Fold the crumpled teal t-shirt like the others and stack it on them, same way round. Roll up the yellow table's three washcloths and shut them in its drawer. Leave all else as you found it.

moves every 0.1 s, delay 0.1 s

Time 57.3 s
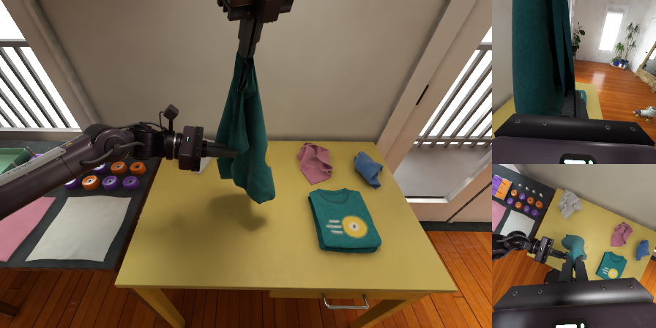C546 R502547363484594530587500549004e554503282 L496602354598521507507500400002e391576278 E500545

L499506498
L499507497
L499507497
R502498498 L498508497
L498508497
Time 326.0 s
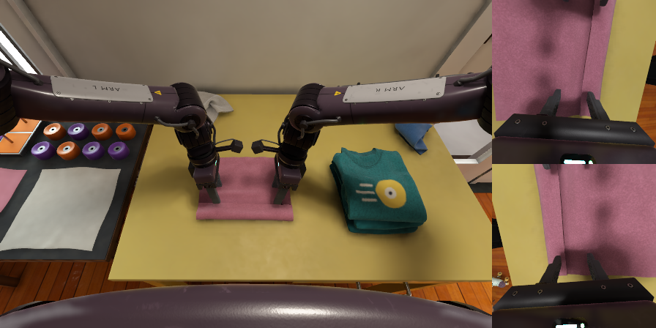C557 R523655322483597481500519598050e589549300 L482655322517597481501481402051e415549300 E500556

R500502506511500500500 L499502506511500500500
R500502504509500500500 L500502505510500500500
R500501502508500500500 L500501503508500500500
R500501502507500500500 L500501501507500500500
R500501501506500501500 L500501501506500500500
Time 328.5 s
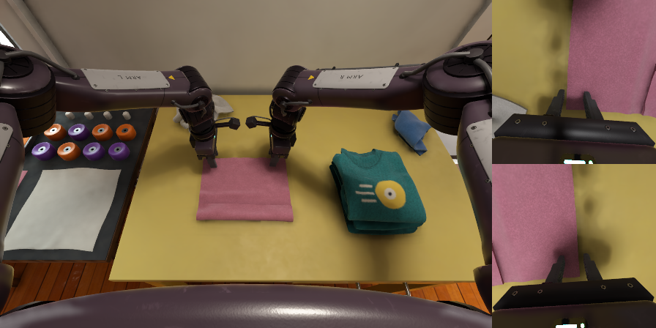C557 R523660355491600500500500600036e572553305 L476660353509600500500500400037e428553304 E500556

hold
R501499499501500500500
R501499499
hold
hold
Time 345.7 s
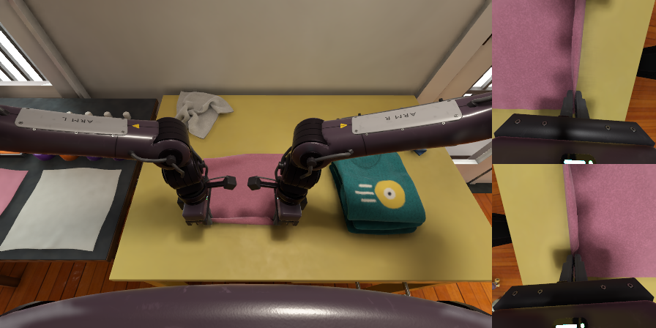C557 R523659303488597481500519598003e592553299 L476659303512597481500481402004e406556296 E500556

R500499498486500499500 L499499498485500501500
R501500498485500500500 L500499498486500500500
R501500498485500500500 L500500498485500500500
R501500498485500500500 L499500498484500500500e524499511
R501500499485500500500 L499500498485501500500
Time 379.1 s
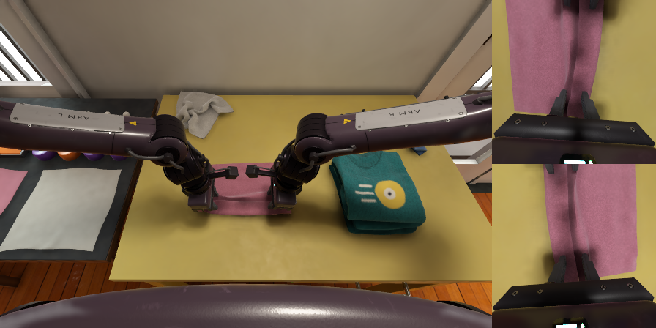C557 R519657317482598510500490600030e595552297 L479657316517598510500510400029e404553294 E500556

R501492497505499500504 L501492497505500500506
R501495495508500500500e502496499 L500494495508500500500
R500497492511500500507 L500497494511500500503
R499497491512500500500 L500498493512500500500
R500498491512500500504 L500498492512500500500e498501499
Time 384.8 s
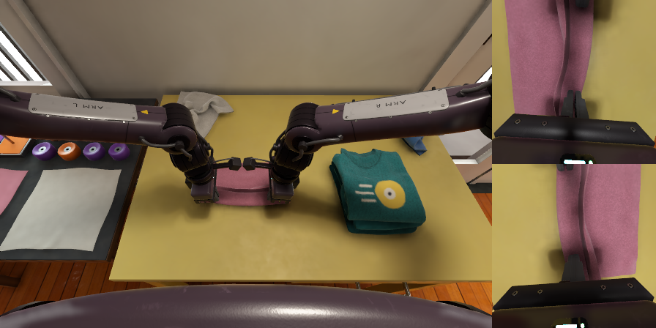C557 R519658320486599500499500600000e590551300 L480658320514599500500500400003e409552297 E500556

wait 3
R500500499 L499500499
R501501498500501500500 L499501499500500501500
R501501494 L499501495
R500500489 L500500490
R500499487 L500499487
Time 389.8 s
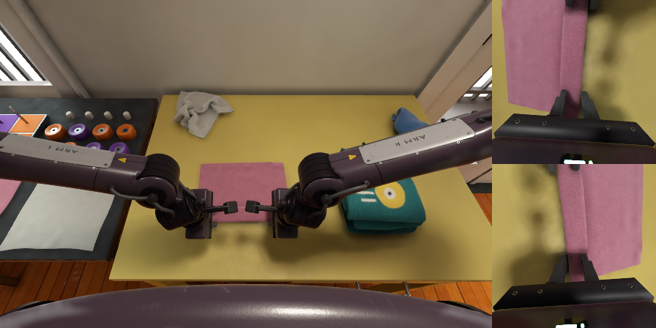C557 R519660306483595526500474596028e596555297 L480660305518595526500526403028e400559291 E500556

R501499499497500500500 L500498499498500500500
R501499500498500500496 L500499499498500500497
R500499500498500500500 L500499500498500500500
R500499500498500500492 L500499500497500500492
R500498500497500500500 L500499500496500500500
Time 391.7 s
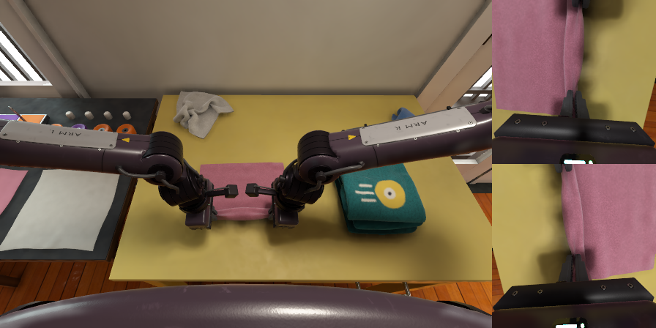C557 R519658307483598509500491600005e596553297 L479658306517598509500509400005e401557292 E500556

hold
hold
R501498497498500500500 L500498498498500500500
R501495496496500500500 L500496496496500500500
R500494496496500500500e498494501 L500495495496500500500
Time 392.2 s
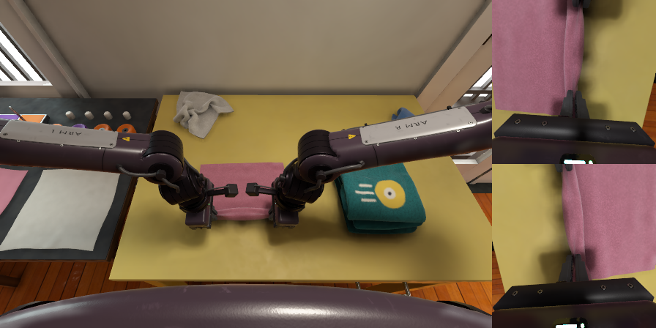C557 R520658306483598507500493600005e596553297 L479658306517598507500507400005e401557292 E500556

R500495495496500500500 L501494494496500500500
R500495495496500500500 L500494494496500500500
R500495496496500500500 L500495495495500500500
R500495499493500500500 L501496499492500500500
R500496502489500500500 L501497502489500500500
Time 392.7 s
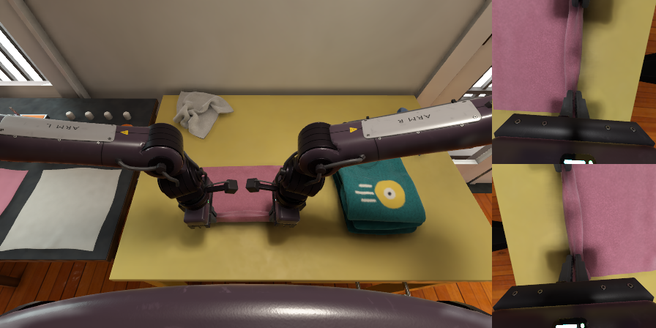C557 R520655305483598497500503600005e596551297 L480655304517598497500497400005e402556293 E500556

R500497504488500500500 L500497504488500500500
R500498503488500500500 L500497504488500500500
R500497503488500500500 L500497503488500500500
R500497503488500500500 L500498503488500500500
R500499504487500500500 L500499504487500500500
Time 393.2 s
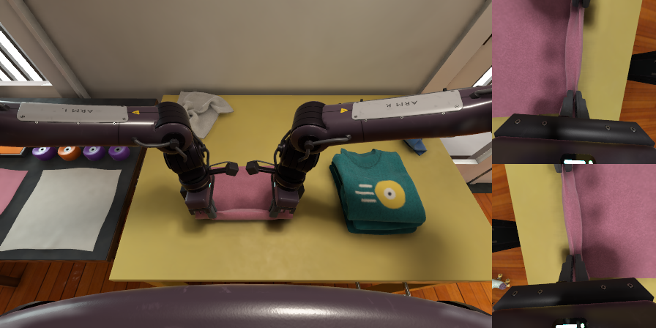C557 R520654307483595474500526597005e592552299 L480654306518595474500474403005e406556296 E500556

R500501506487500500500 L499500505487500500500
R500501506488500500500 L500500506487500500500
R501500505488500500500 L500500506487500500500
R501500505487500500500 L500500505487500501500
R500500506487500500500 L500500505488500501500e530498512
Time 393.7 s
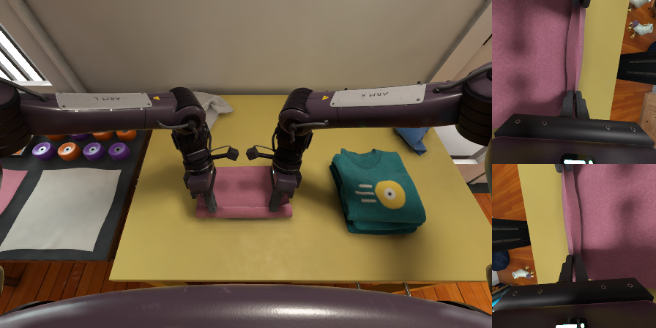C557 R520654310483587454500547588005e585554302 L479654309518587453500453412004e414558300 E500556

R500501505489500500500 L500502505489500500500e531496510
R500503504490500500500 L500503505490500500500e532500509
R500504504490500500500 L500503504490500500500
R500504504491499500500 L500504504490500500500
R500504504491499500500 L500504504490500500500e544505507
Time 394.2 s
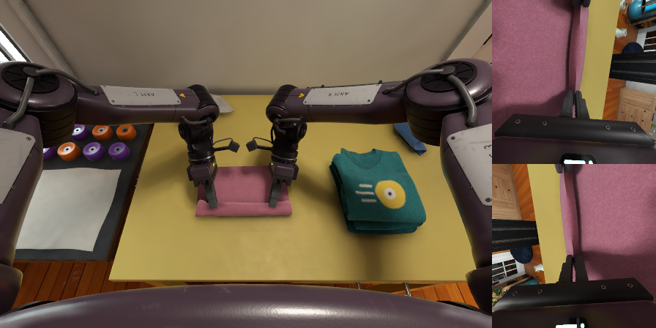C557 R520656313483574435500566575005e566558306 L480656313518574435500434425004e433559305 E500556

R500503504491500499500 L500503504491500500500
R500501502
R500500499499500500500
R501499497 L500499497
hold
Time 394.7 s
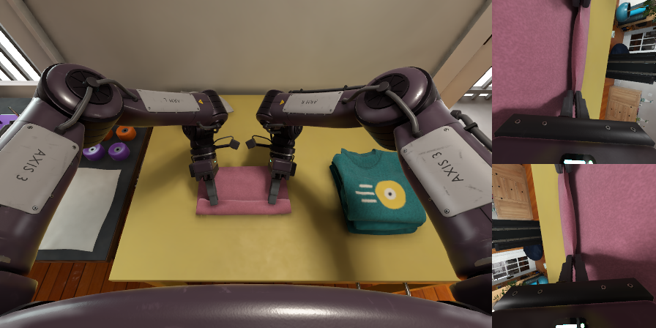C557 R520657315483568429500572570005e556561306 L480657314518569429500428430004e443560306 E500556

L500500498499500500500
hold
hold
R501499497 L499499497
hold
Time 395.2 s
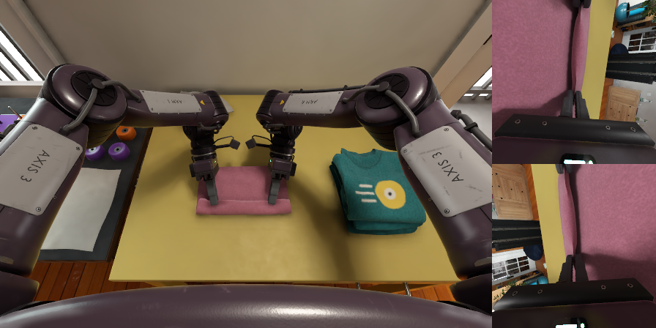C557 R520657315483569429500572570005e556561306 L480657314518568429500428431004e444560306 E500556

hold
hold
R500500499501500500500 L500499500501500500500
R500500501503500500500 L500499502503500500500
R500500502503500500500 L500500502504500500500
R500499503503500500500 L500500502504500500500
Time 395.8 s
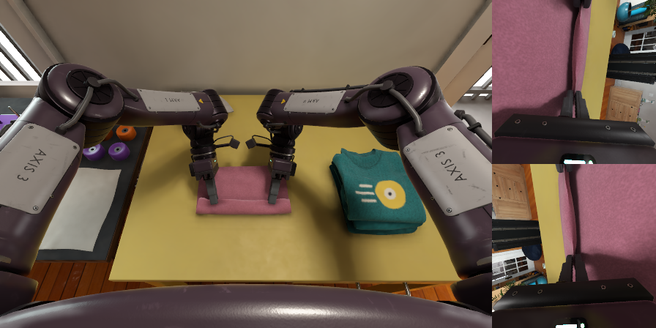C557 R520657316483570431500570571005e557561306 L480657315518570430500429429004e443560306 E500556

R500499503504500500500 L500499503504500500500
R500500503504500500500 L499500503503501500500
R500500502503500501500 L500500502503500500500
R500500502503501500500 L500500502504500500500
L500499501
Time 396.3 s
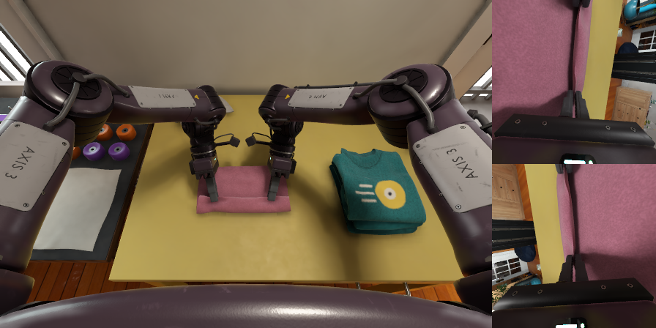C557 R519657318483574435499566575005e560560306 L480657318517574435500434425004e440559306 E500556

R500499499501500500500 L500499499
hold
hold
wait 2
L500499497
hold
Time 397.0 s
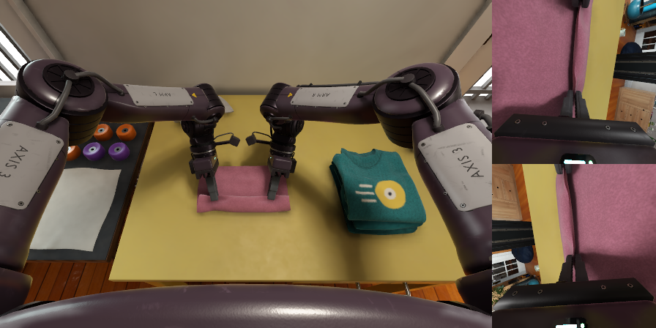C557 R519657319482575437500564577005e561560306 L480657318517575437500436423004e439558306 E500556

L499499497
hold
hold
hold
hold
R501499498501500500503 L500499499501500501510
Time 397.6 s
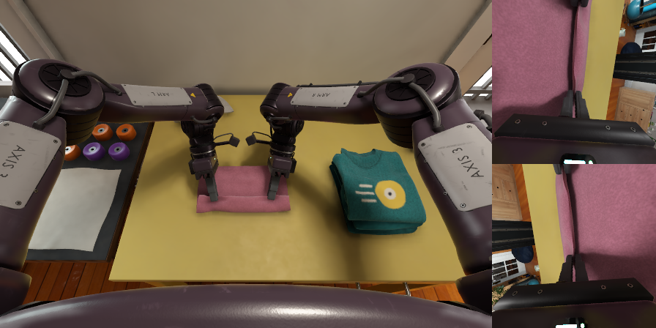C557 R519657319482575437500564577005e561560306 L479657318517575437500436423004e438558306 E500556

R501498498502500500507 L500498500502500501508
R501497499503500500500 L500498500503500500500
R501498499503500500503 L500498500504500500510
R500499499507500500500 L500499501507500500500
R501500500511500500503 L500500501511500500505
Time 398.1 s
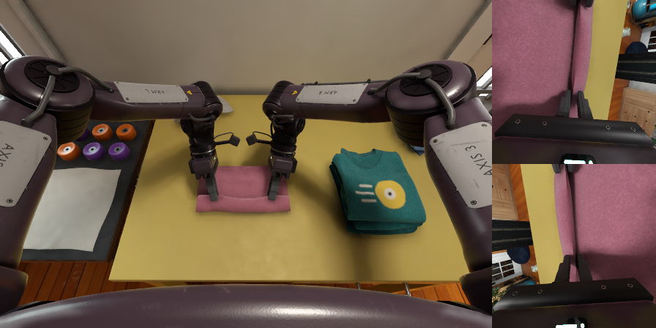C557 R520657319483580442500559581014e568558306 L479657319517580442500441419012e433557305 E500556

R501500501513500500500e524491495 L500500501513500500500
R500500501514500500503 L500500501514500500508
R500499502514500500500 L500500502514500500500
R500500502514500500500 L500500502514500500500
R500500502515500500500 L500500502515500500500
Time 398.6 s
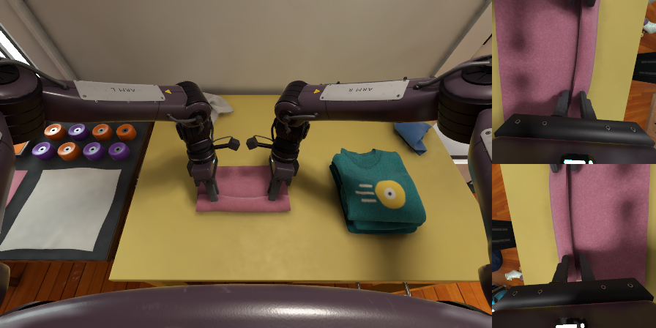C557 R520657321483592465500536593020e581554303 L479658320516592465500464407020e420554302 E500556

R500500501516500500505 L500499502516500499505
R500499501517500500500 L500499501517500499500
R500499501517500500503 L500500500517500500503
R500499501516500500500 L500499501517500500500
R501499501516500500500 L500498501516499500500
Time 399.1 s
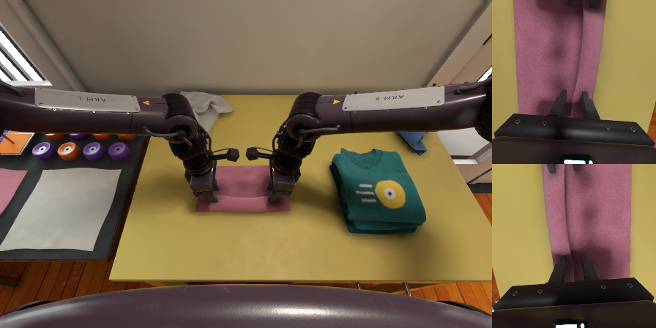C557 R520657322483598495500505600028e591552299 L480657322517598496500496400028e409552297 E500556

R501495499514500500500 L499495499513499500500
R502492496510500499500e506493496 L498492496510500501500e493494496
R503491495509500499500e505492497 L497491495509500502500e496491497
R503491494509500499504 L497491494509500501504
R504493492510500499500 L497494492510500501500
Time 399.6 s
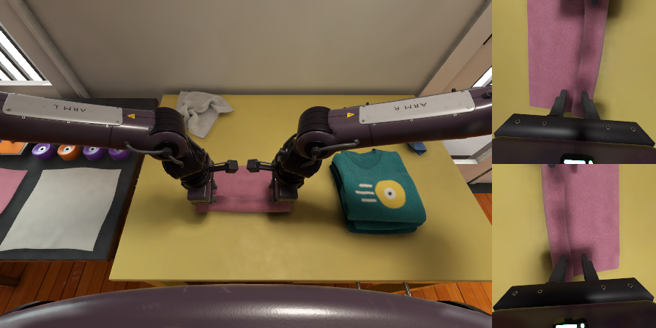C557 R521653321484597516500484599028e595549297 L478653320516597516501517401028e404549294 E500556

R505497489510501498506 L496497488510500502506
R505499487510501498500 L495498487510500502500
R505499486511500499500 L495499487511499501500
R504498487511500499500 L495499487511499501500
R504498488510501498500 L496498488510500502500
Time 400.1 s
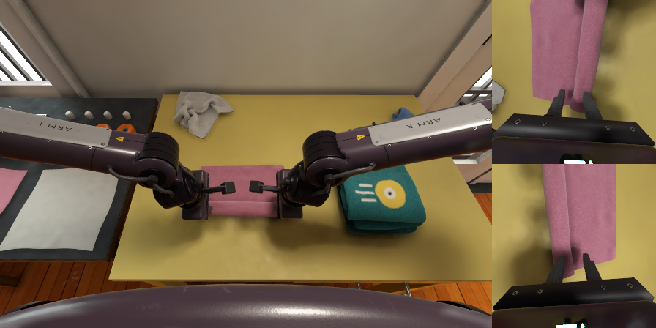C557 R523652315486593534500466594034e598549296 L476653315513593534501534406034e402549293 E500556

R503499492 L497498492506500501500
hold
hold
hold
hold
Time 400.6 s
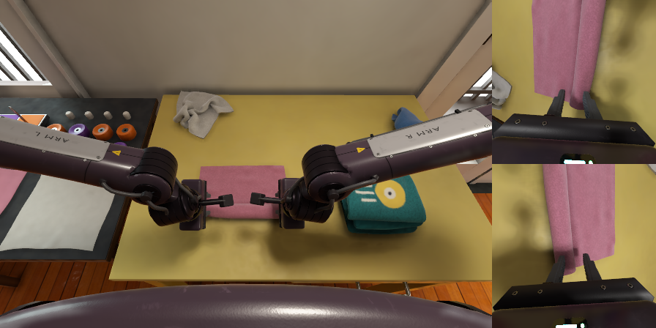C557 R524652313488591540500460592034e597550296 L475652312512591541500541409034e401551292 E500556

hold
R499499499 L501499500
hold
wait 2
R500500493505499500500 L499501494504500500500
R500502487510499500500 L498502490509500500500e496512496
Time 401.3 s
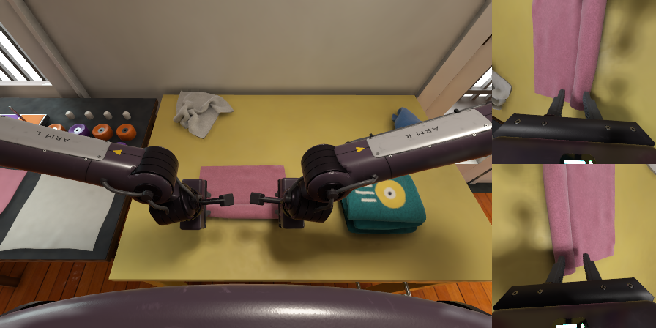C557 R524652313488590541500459591034e597550296 L475652312512590542500542409034e401551293 E500556

R500502483511500500500 L497502487510500500500e489519493
R499502484510500500500 L496503488510501500500e486518489
R499504491507500500500 L497504493507500500500
R499506498503500500497e494502503 L499505499503500500497
R501507501501500500497 L501507502e499502499
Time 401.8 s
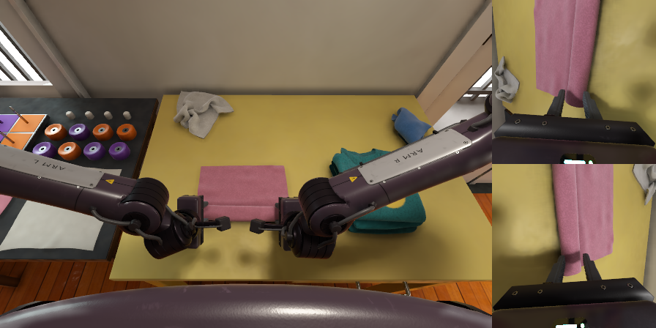C556 R524655307488583555499445583034e593556299 L474655308512583555500555417034e398558290 E500556

R501507502501500500497 L501507502e497506497
R500507501501500500497 L500507500501500500500e498507497
R500506499500500500496 L500506500501500500495e498505499
R500504499e502501499 L500504500e500504499
R500502499499500500495e506505497 L500502500499500500493
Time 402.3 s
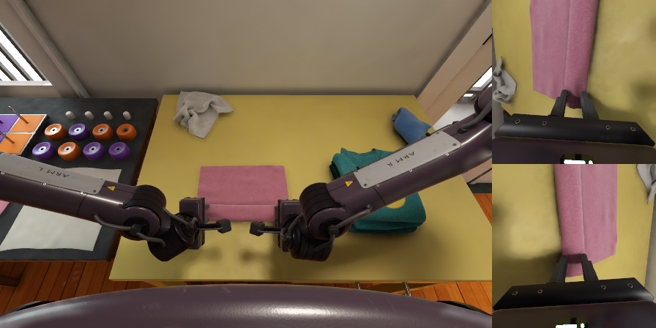C557 R524658308488582556500444583026e592557299 L474658309512582555500556417026e397561288 E500556

R500502499498500500492e507506496 L501502499498500500500
R500501500498500500491e507504497 L501501499498500500495
R500500500499500500496e504502498 L500501499
R500500500499500500497e502500499 L500500500499500500496
R500500499498500500500 L500500500498500500500
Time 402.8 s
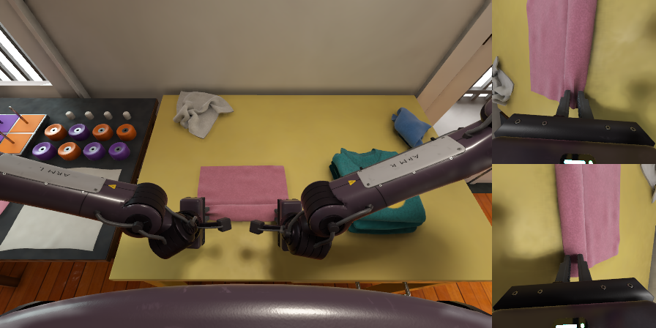C557 R524659308488584553499446584013e595559297 L474659309512584553500553415010e396562288 E500556

R500499499497500500494 L500500499497500500496
R500499500497501499500 L500500499497499501500
R500499500497501499494 L501499500497499501500
R500500499497500500500 L500499500497500501500
R500499499497500500495 L500499499497500501500
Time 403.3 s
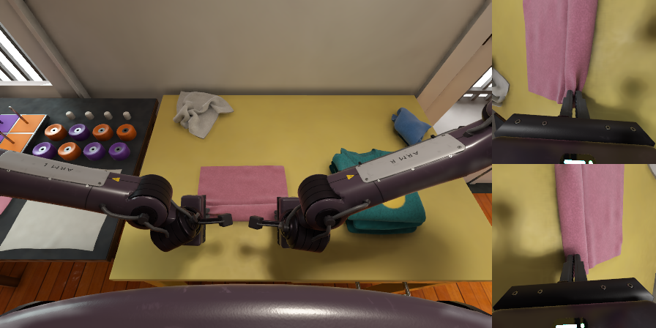C557 R524659308489587548500451587002e596559297 L474659309511587548500548412005e397563288 E500556

L500499499498499500490
hold
L500499499500500500500
hold
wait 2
R500498497493500500500 L501498497493500500500
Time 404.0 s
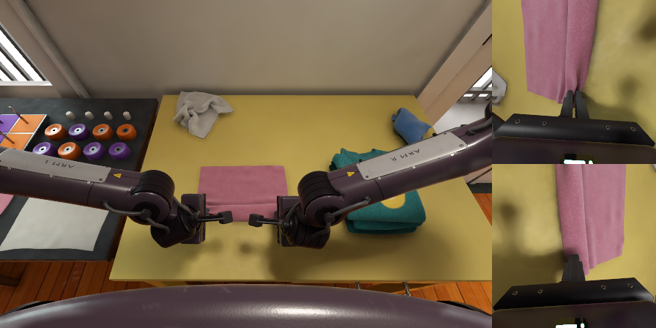C557 R524659308489588547500453588000e596559297 L474659309510588547500547412004e397563289 E500556

R500496495486500500500 L501496494487501500500
R500495494484500500500 L500495494484500500500
R500495493484500499500 L500495493484500500500
R500494493484500499500 L500494493484500500500
R500494493484500500500 L500494493484500500500
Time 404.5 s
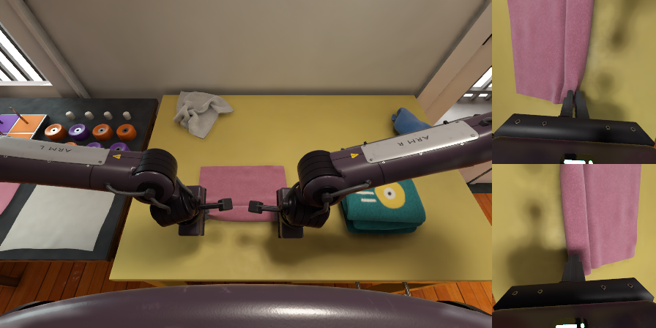C557 R524657305490597523499477597000e597555296 L474657306511597524500524403004e398559289 E500556

R500494493484500500500 L500494493484500500500
R500494494485501500500 L501494494485500500500
R500496496491500500500 L501496496490500500500
R500498498 Le503496503
R500499498500500500500
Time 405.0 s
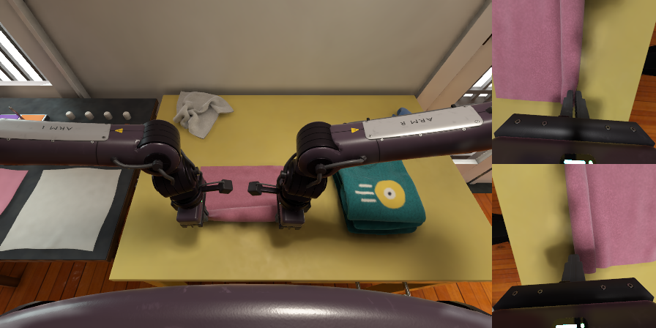C557 R524655302490599500500500600000e597554296 L474654304511599500500500400004e399558291 E500556

hold
hold
hold
hold
R500500501503500500510e499497502 L499502503503500500500
R500499502505500500517 L499504506507500501500
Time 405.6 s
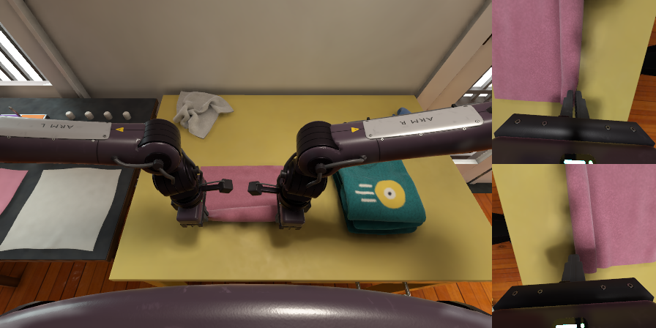C557 R524654302490599501500499600000e597553296 L474654304511599501500501400004e399557291 E500556

R500499502506500500500 L499504507508500501500
R500499502506501500525 L500504508508500500500
R500500502506501500500 L500505508508500500500
R500500502507500500515 L500505507507500500511
R500500502507500500500 L500502504504500500500
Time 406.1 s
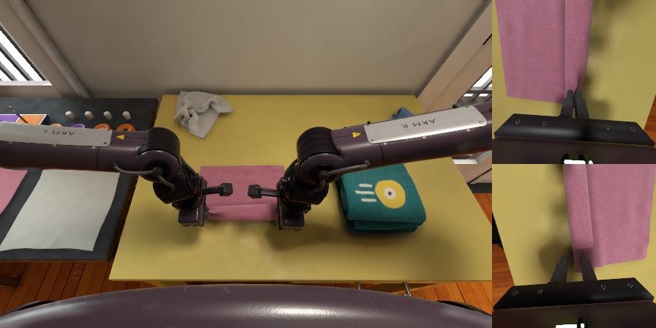C557 R524654304490599511501489599025e597553296 L474657308510599514500514401004e399558291 E500556

R501500502507500500507 L500499501502500500526
R501500503507500500500
R500499503506500500500
R500499501504500500500 L500499499
L500498499500500500503
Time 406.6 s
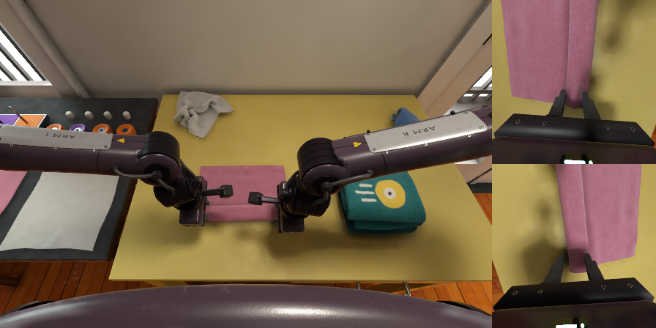C557 R524654306490597524500476597039e597554296 L474657309510598518500518402030e399559291 E500556

L500495498501500500500
L500492498502500500503
L500491498502500500500
L500493497502500500504
L500497495503500500500
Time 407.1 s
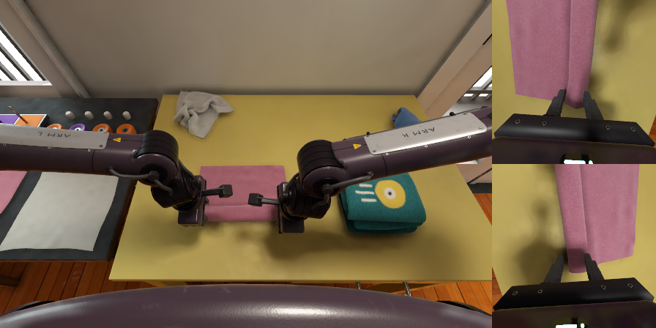C557 R524654306490596524500475597039e597554296 L474654309510597520500520402040e398557290 E500556

L500500494504500500500
L500501495503500500500
hold
hold
hold
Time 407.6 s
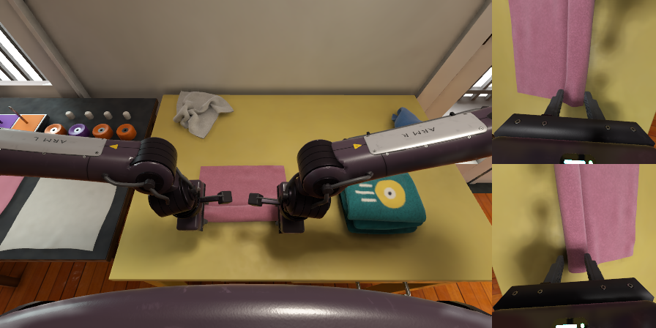C557 R524654306490596524500476597039e597554296 L474654307510596524500524403040e398558289 E500556

hold
R499504498500500500496 L501503493500500500496
R499507498 L501507489500500500495
R500508498 L501507492
R500507499 L501506498
R500506500500499501500 L500506500
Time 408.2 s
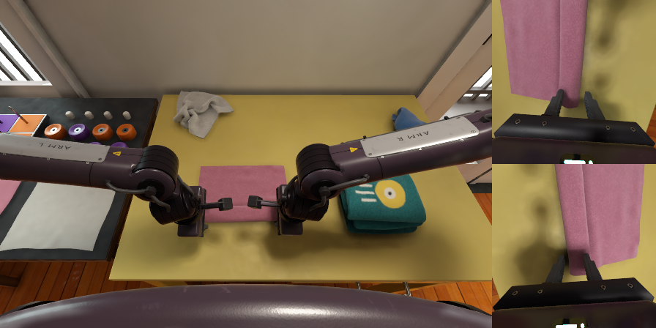C557 R524657306490597524501476597035e597556296 L474657305510596524500524403036e398560290 E500556

R500506500500499501497 L500506500
R500506500500500500500 L500506500
R500506500 L500506500e503500502
hold
L500502500500500500497
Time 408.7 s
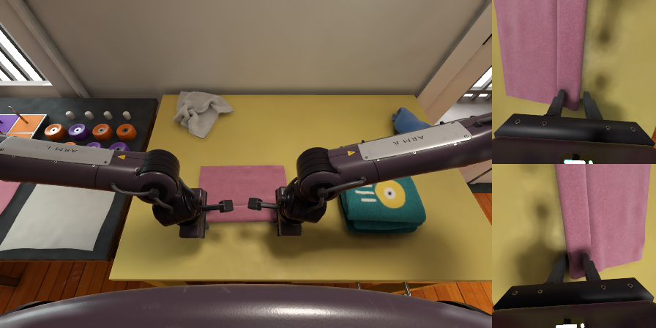C556 R524660306489596524500476597032e597558296 L474660305510596524500524403035e399561290 E500556

hold
hold
hold
hold
hold
R501502500501500500497 L500502502502500500497
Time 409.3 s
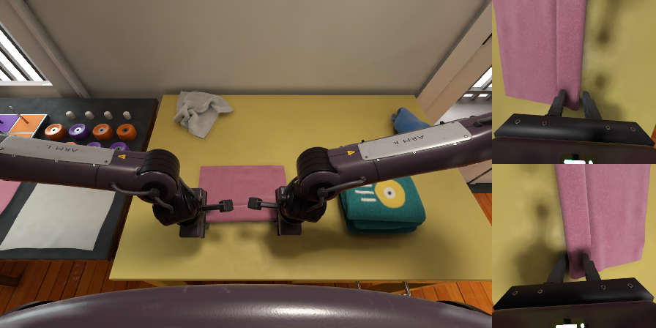C556 R524660307489596524500476597032e597558297 L474660305510597524500524403033e399561291 E500556

R501503500503500500495 L500502503504500500500
R501503501504500500500 L500502502504500500495
R501504501504500499500e497501503 L499503503504500500500
R501504501504500499500e497501503 L500502502504500500497
R501504503505500500490e498502500 L500503502505500500494
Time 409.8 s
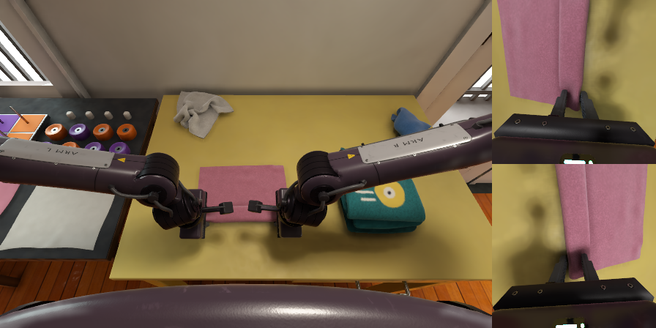C556 R524660307490595529500471596028e596558298 L474661306510595529500529404024e398562291 E500556

R501504503506500500490 L500503503505499500500
R501503505507501500500 L500502501505499500497
R501503505506501500500 L500503501505500500500
R501503505506500500500 L500502502505500500500
hold
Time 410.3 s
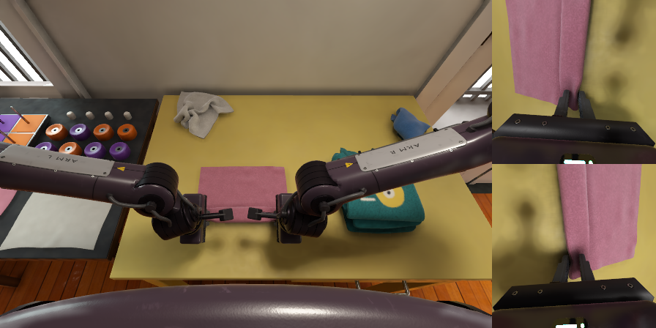C556 R524661306490593535500465594019e596559298 L474661306510593536500537407018e398563291 E500556

hold
R502504506504500500490 L500503502503500500494
R502505507506500500500 L499504502504500499491
R502506508507500500500 L500503501504500499500
R502506509506501500500 L500504502504500500497
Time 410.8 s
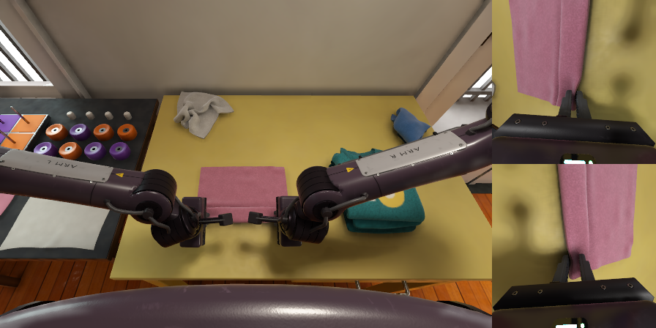C556 R524660306489591540500460592019e596560298 L474661306511591541500541409009e397564290 E500556

R502507509505501500500 L500504502
R500505505502500500497
hold
hold
R501504505 L500503502500500500490
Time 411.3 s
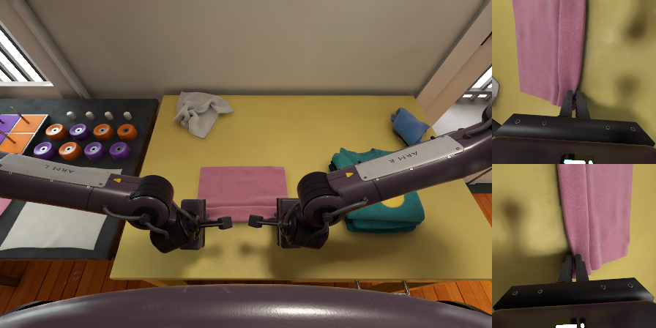C556 R524661307490589544500456590006e596561298 L474661306511589544500544410006e397564289 E500556

hold
hold
hold
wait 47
R500501503499500500500 L501500500498500500500
R500498501497500499500 L501496498496500500500
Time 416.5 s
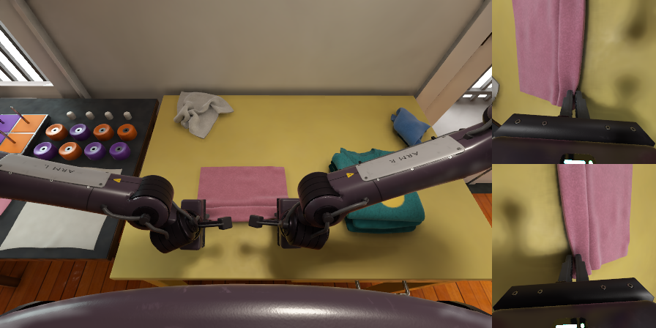C556 R524661307489589544500456590006e596561298 L474661306511589544500544410005e397564289 E500556

R500495498496500500490 L500494495495500500500
R500492494495500500500 L500493492495499501500
R499491493494500500500 L501492493494500501500
R500492495492500500500 L500492495492500500500
R500493497491500500500 L500492497491500500500
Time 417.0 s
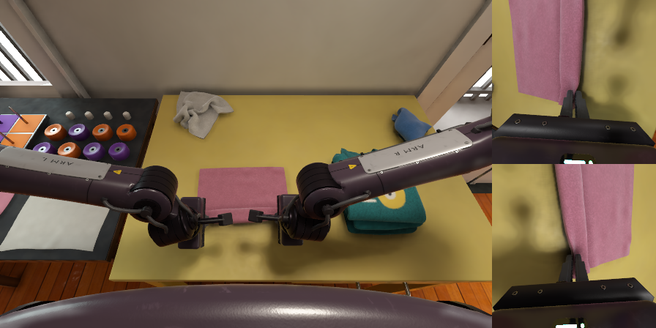C557 R524657304490593535500465594004e597558296 L474657303510593534500534406005e397562289 E500556

R500494497491500500500 L500493498491500500500
R500496498494500500500 L500496498
L500499499498500500500
hold
hold
